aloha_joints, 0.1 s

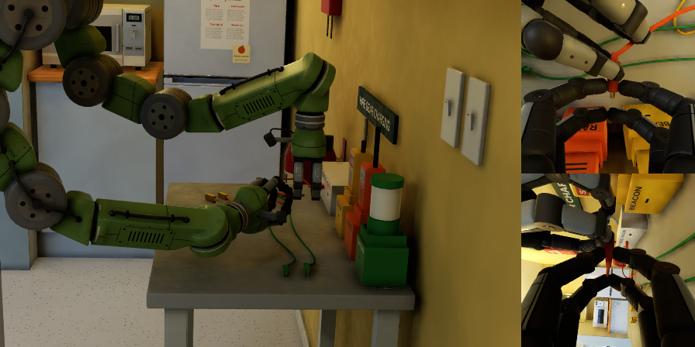R joints -15 -29 46 63 118 -46 79, 519 82 101, 60 80 4, 9 -1 -100, 4, tips 19 -9 145, 18 11 145, -18 5 147, -18 -4 146. L joints -15 18 40 57 64 -152 -17, 570 66 97, 0 0 -100, 10 99 0, 8, tips 18 17 130, 18 -8 132, -18 -7 132, -18 7 132. Torso joints 739. Base. Camera 353 -1448 552, 8 96 -26, 100 -7 3
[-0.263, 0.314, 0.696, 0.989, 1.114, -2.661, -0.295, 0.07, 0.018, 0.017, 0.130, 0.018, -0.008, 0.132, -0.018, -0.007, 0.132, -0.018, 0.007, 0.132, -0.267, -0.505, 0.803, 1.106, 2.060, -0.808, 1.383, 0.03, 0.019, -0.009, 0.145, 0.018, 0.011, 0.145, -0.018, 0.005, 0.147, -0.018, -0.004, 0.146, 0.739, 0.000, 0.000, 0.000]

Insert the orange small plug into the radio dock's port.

[-0.262, 0.317, 0.710, 0.976, 1.124, -2.673, -0.285, 0.10, 0.018, 0.020, 0.129, 0.018, -0.010, 0.131, -0.018, -0.009, 0.131, -0.018, 0.008, 0.131, -0.267, -0.506, 0.803, 1.107, 2.059, -0.807, 1.384, 0.00, 0.019, 0.030, 0.116, 0.018, -0.040, 0.099, -0.018, -0.046, 0.093, -0.018, 0.046, 0.094, 0.739, 0.000, 0.000, 0.000]
